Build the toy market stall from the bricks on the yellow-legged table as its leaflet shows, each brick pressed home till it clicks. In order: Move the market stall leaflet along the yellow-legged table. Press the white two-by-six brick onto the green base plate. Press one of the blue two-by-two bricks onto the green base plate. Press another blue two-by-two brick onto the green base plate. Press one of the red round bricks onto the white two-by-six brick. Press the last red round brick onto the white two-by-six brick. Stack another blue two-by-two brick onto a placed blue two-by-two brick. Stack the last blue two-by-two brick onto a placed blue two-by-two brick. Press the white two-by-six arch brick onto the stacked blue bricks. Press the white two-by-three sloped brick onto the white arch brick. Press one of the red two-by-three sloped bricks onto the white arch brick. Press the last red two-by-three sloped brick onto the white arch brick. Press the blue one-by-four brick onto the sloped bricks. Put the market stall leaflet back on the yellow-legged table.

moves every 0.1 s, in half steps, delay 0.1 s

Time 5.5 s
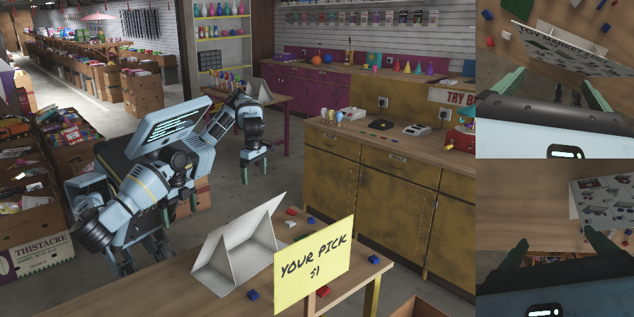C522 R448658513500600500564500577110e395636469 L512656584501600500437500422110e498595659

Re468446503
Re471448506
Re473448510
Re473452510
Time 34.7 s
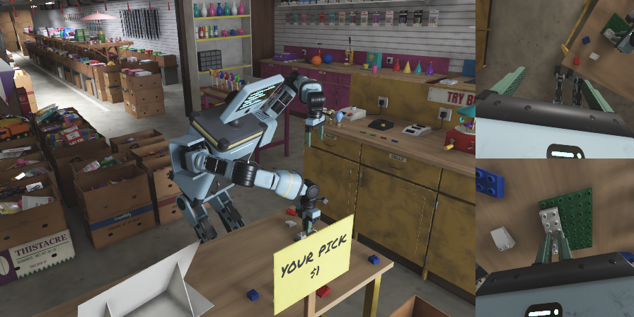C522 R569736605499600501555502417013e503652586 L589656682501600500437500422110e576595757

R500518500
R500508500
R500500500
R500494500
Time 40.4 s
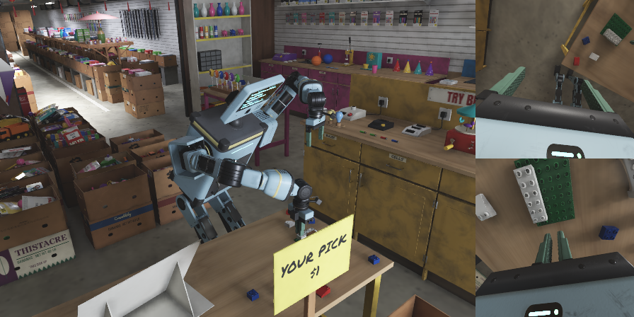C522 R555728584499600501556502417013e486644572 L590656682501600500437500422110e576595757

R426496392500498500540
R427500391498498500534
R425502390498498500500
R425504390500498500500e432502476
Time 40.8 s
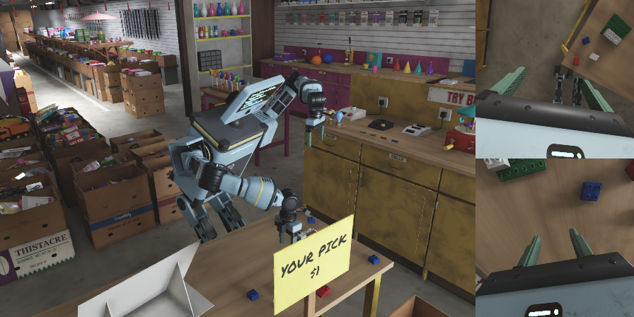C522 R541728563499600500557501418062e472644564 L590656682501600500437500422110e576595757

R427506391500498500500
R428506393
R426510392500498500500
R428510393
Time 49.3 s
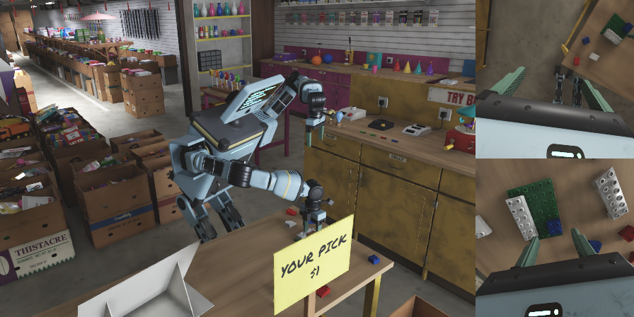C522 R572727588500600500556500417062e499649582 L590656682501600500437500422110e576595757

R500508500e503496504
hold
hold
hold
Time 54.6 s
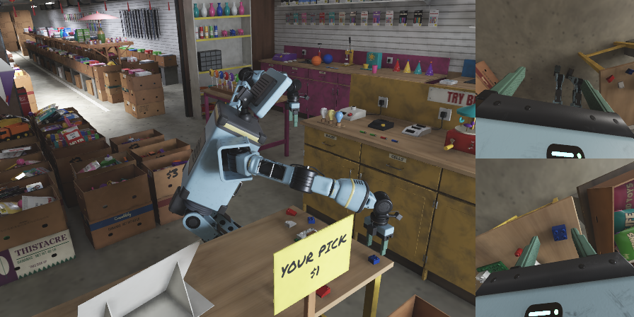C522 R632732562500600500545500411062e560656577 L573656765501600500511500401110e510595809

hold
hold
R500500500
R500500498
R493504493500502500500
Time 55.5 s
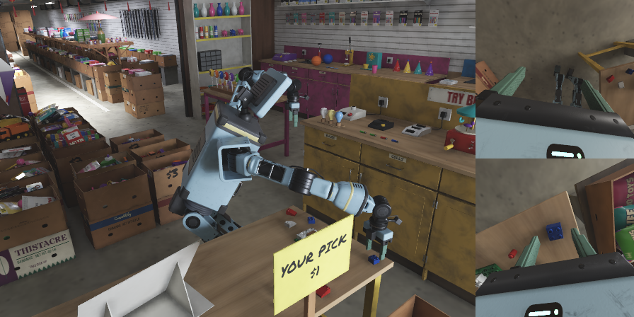C522 R630736559500600500542500409062e559658576 L573656765501600500511500401110e510595809

R500532500
R500522500
R500512502
hold
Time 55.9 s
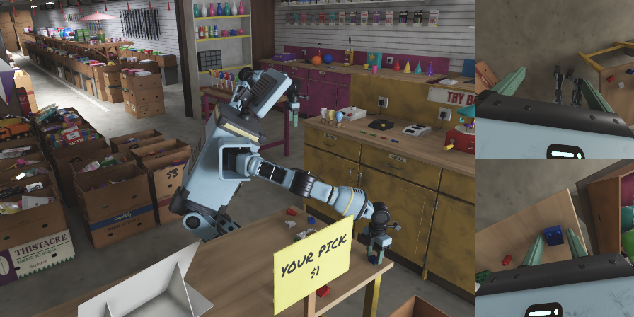C522 R630742559500600500542500409045e560661578 L573656765501600500511500401110e510595809

R502502500
R502500500500500498460
R500502500500500500460
R500500498500500500460
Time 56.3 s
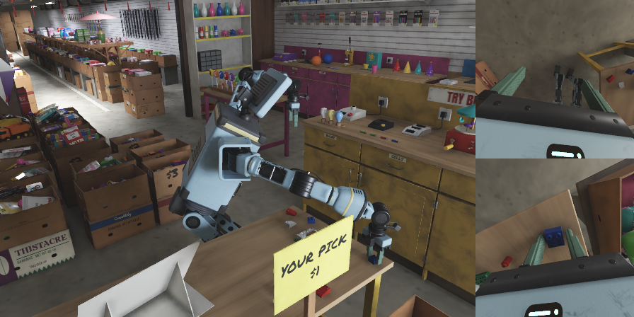C522 R630742559500600500542500409031e560662578 L573656765501600500511500401110e510595809

R500502502500500500469
hold
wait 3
R498490500
R496476503
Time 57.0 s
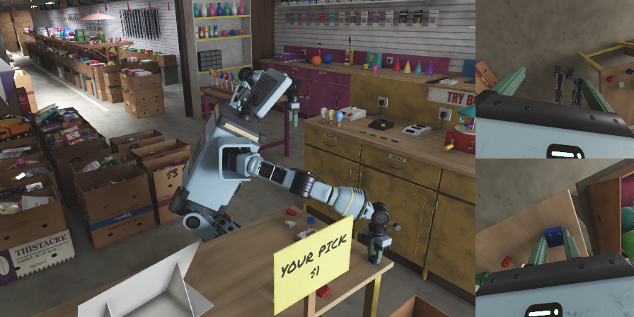C522 R630742559500600500542500409030e560661577 L573656766501600500511500401110e510595809

R489458520e480456475
R476450540
R464452560
R458460571e456472460
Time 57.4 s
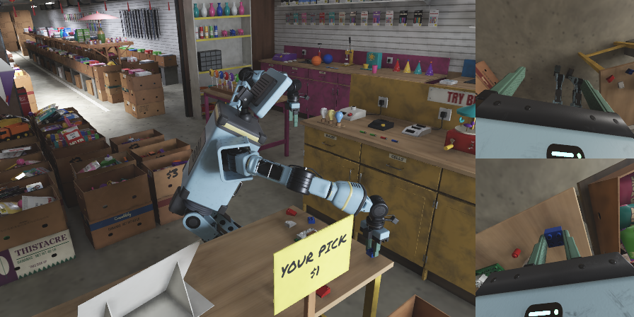C522 R627733565501600500542500409030e553651570 L573656766501600500511500401110e510595809

R457466577
R455470579
R453474582
R453478582
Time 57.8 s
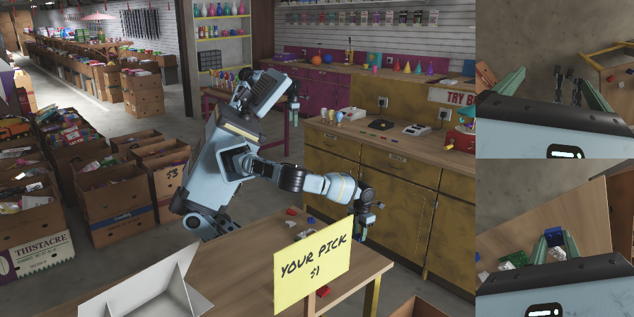C522 R618727580501600500542500409030e547648565 L573656765501600500511500401110e510595809

R453482582500500502500
R453484582
R455486579e498484502
R457488577500500500500
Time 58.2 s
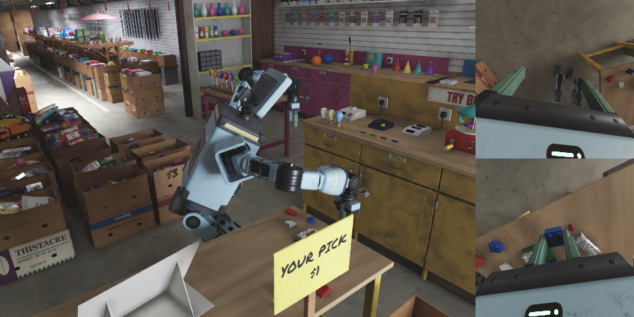C522 R607722600500600500542500409030e544645563 L573656765501600500511500401110e510595809

R461492566
R469496553
R479502535
R489504522
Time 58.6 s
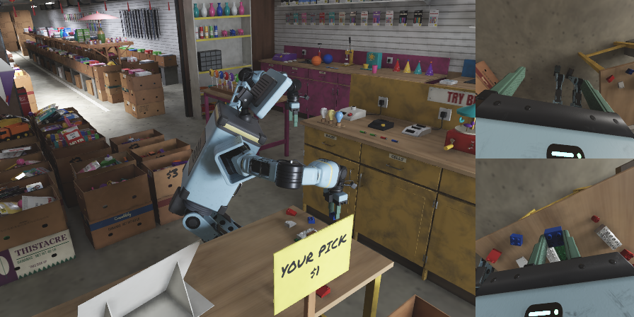C522 R599721613501600500542500409030e545644564 L573656766501600500511500401110e510596809

R496504511
hold
R500500500
hold
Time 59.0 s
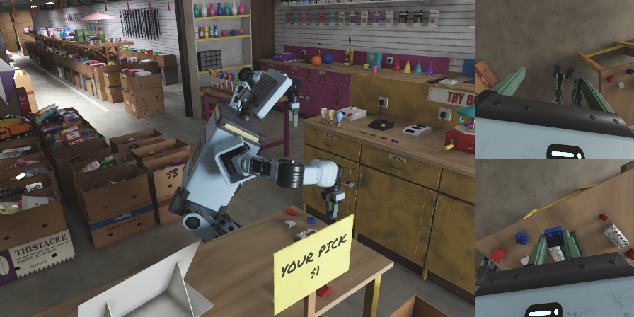C522 R598721615500600500542500409030e545644564 L573656765501600500511500401110e510596809

B500500499
B500500492
B501499480
B501499465
B501498452
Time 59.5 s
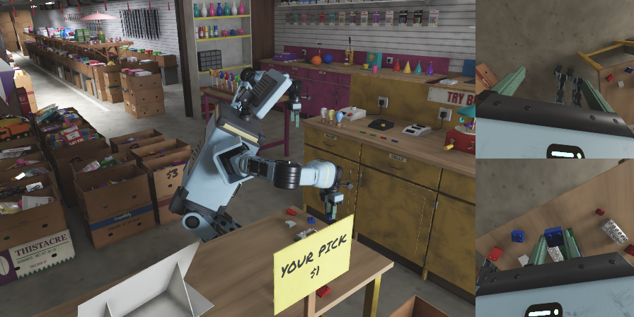C522 R595721610500600500539500408030e542644562 L576656761501600500507500400110e513596808

B501498441
B501498433
B501498428
B502498427
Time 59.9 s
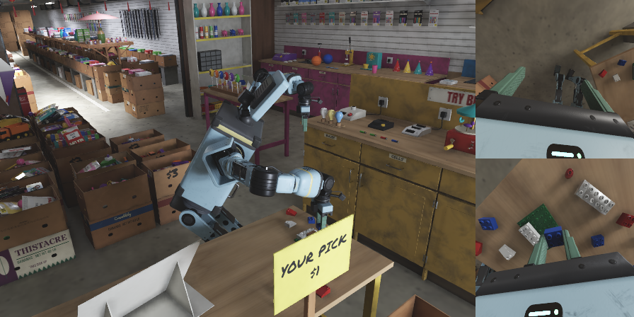C522 R576721585500600500518500402030e512644549 L589656737501600500486500401110e539595794

B502498429
R500500500 B501498433
B501498441
B501498451
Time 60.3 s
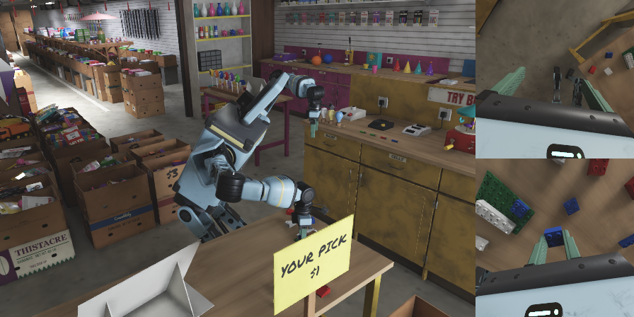C522 R553721565500600500498500400030e483644543 L596656712501600500466501406110e559595778

B501499463
B501499477
hold
hold
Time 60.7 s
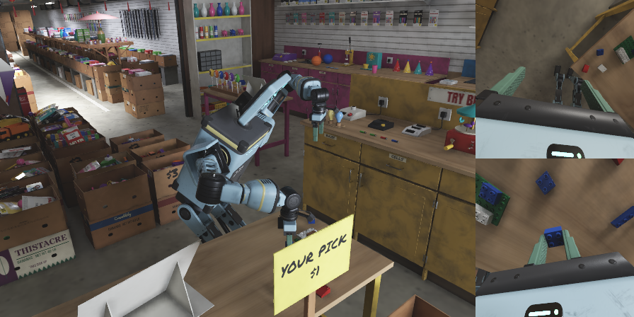C522 R543721559500600500491500400030e472644542 L597656701501600500459501409110e565595771

hold
hold
hold
R500498500
R505490503500498500500
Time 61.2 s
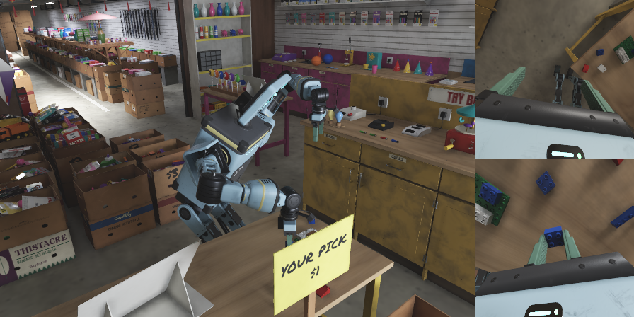C522 R544721559500600500491500400030e472644542 L597656702501600500459500409110e565596771

R512480510500494500500
R530480528500486500500
R551486547500476500500
R565500559500470502500
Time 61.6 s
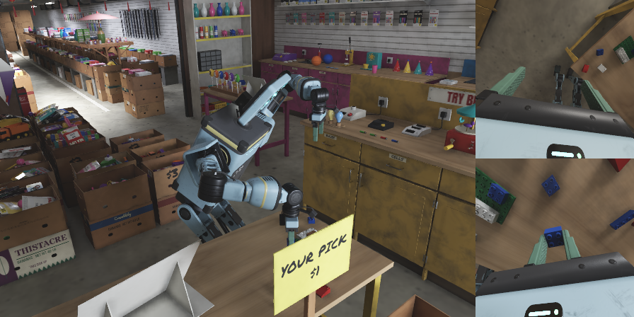C522 R547718562501600500496500400030e475642543 L597656702501600500459500409110e565596771

R572512564500468500500e591492525
R572522564500466500500e591496531
R572526564500466500500
R570532565502468500500
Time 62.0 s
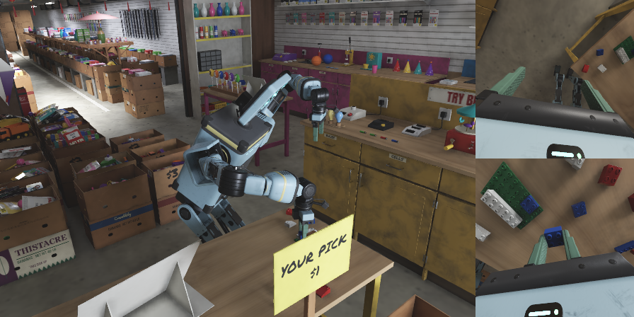C522 R563721577499600500523500403030e499642550 L597656702501600500459500409110e565596771

R570534563502468498500
R566540561500468498500
R561544556500470500500
R549544545500478500500
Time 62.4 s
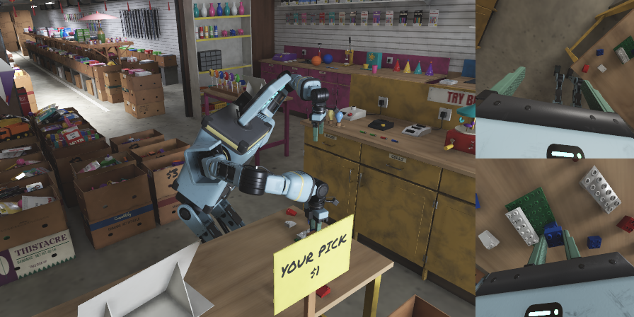C522 R576727589499600500543500410030e512646557 L597656702501600500459500409110e565596771

R537540533500484498500e541520534
R521530519500490498500
R509520507
R502512502
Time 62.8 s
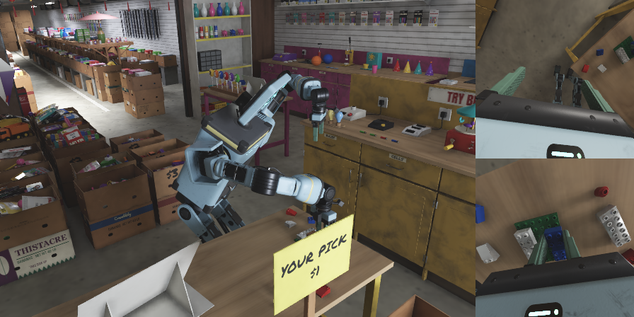C522 R585736596499600500555500416030e522651565 L597656702501600500459500409110e565595771

hold
hold
hold
R500506500502498500500
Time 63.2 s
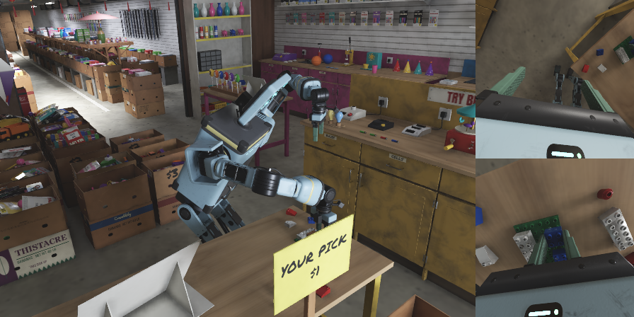C522 R585737597500600500555500416030e523652565 L597656702501600500459500409110e565595771

R500514502
R500518502
R500514502
R500514500
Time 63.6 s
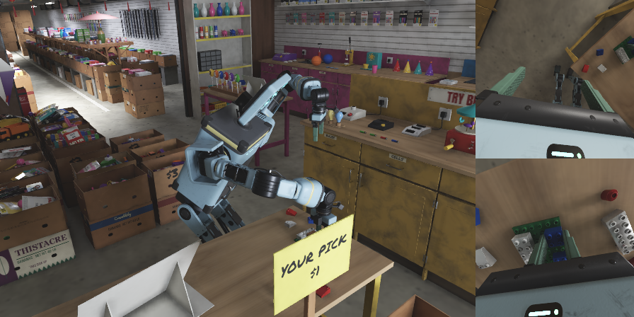C522 R585740597500600501556501417030e523653566 L597656702501600500459500409110e565595771

R500518500
R500522500
R500520500
R500522500
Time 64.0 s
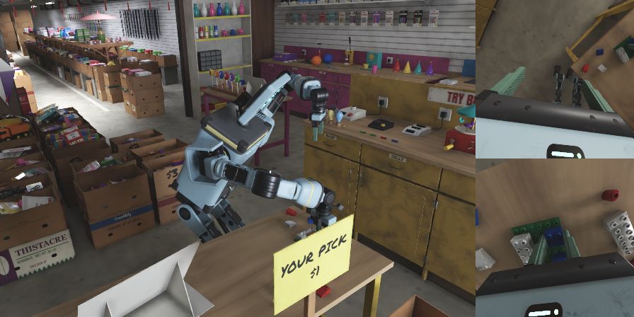C522 R585741597500600501556501417030e523654566 L597656702501600500459500409110e565595771

R500520500
R500512500
R500502500
R500500500
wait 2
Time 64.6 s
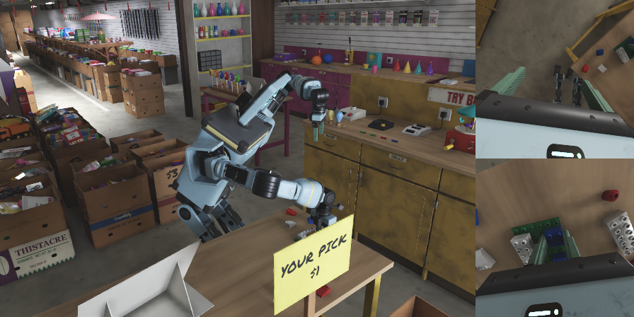C522 R585740597500600501556501417030e523654565 L597656702501600500459500409110e565596771

R500500500500500502515
hold
hold
hold
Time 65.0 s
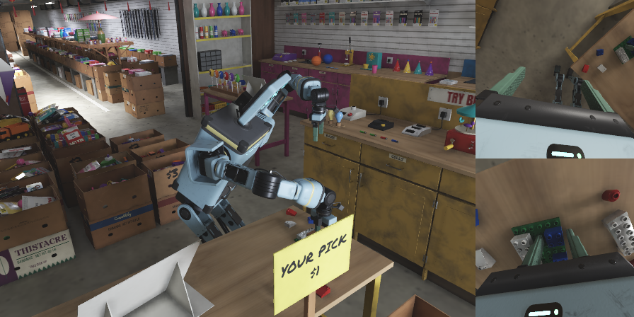C522 R585741597499600501556501417045e523654566 L597656702501600500459500409110e565595771

R500494500
R500486500
R507470495500498500500
R519454489500494500500
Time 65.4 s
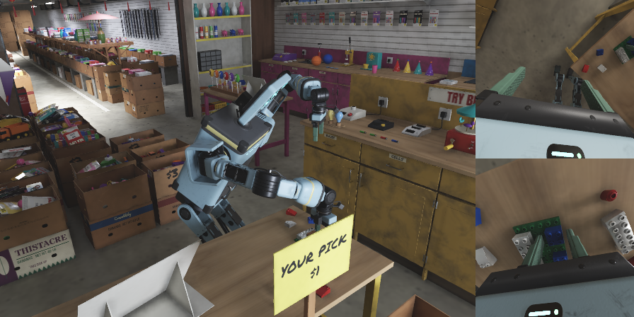C522 R586737596499600501556501417045e523653565 L597656702501600500459500409110e565595771

R538452482500488498500
R557464473500480498500
R570482468500478500500
R576498467500478500500
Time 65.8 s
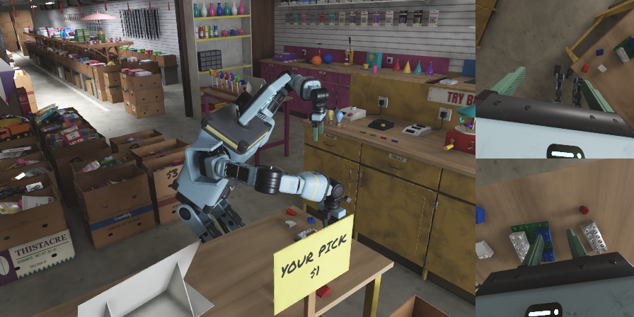C522 R595730592500600501565501424045e525651568 L597656702501600500459500409110e565595771

R568508470500480500500
R555512474500482498500
R540514480498486498500
R523514489
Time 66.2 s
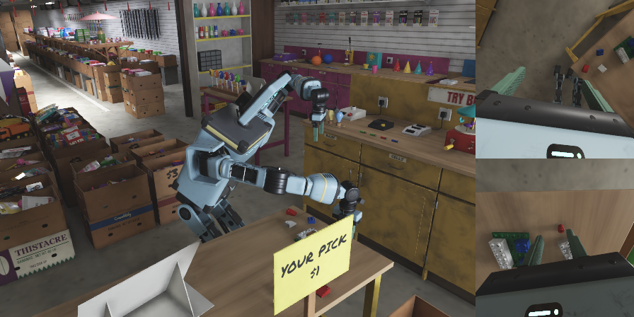C522 R609731585500600501575501434045e535658581 L597656702501600500459500409110e565595771

R512510496
R504506497500498498500
hold
R500500500500500500500
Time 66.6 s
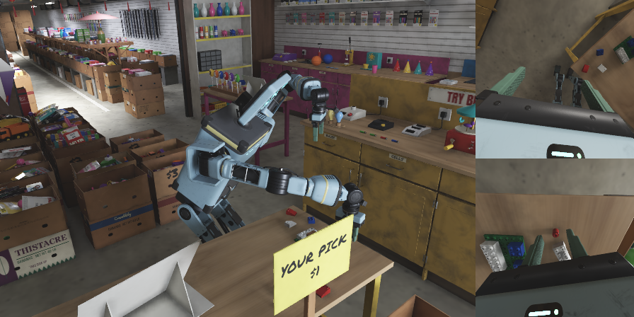C522 R611733584500600500576500436045e536660583 L597656702501600500459500409110e565595771

hold
hold
R495504495
R490510489
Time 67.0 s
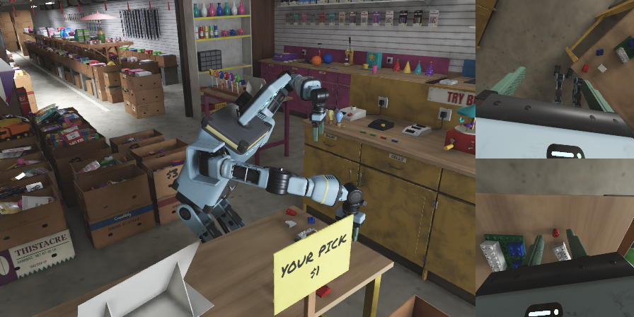C522 R610733584500600500576500435045e536660583 L597656702501600500459500409110e565595771

R492522489
R495530493500500500485
R498534498
R500532500
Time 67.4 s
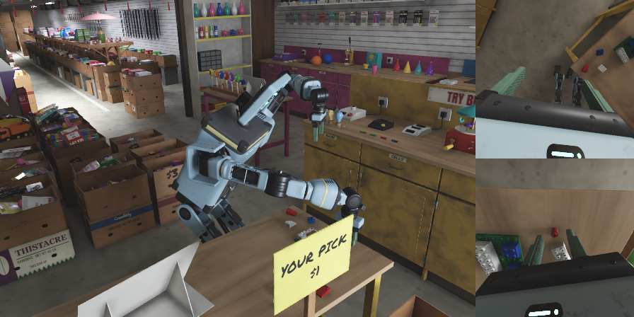C522 R609739583500600500576500435031e535663582 L597656702501600500459500409110e565595771

R500522500
R500512500
R500506500
hold
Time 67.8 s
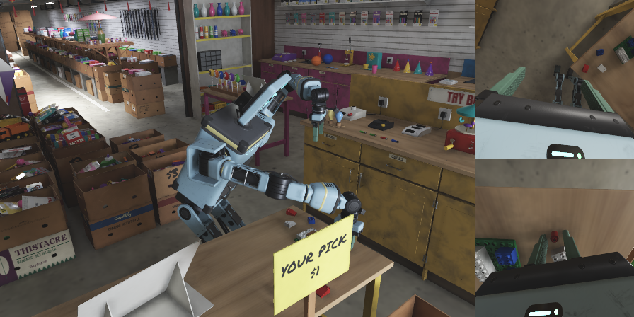C522 R609742583500600500576500435030e535665583 L597656702501600500459500409110e565595771

hold
R500500500500500500470
hold
hold
hold
